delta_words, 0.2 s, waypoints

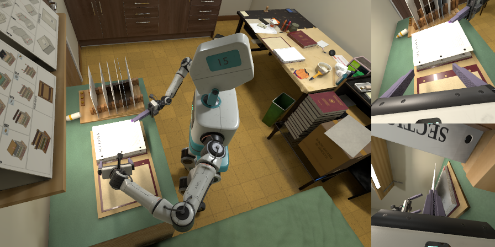R -200 1068 779, -73 5 -69, -4 99 12, 2. L -252 1028 470, -29 72 64, 95 15 27, 128. Base. Camera 1151, 9 80 59, 99 -12 0

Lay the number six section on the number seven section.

R right 1 down 8 near 4 tipnear 1 cw 1 close 2 L right 0 B500500500
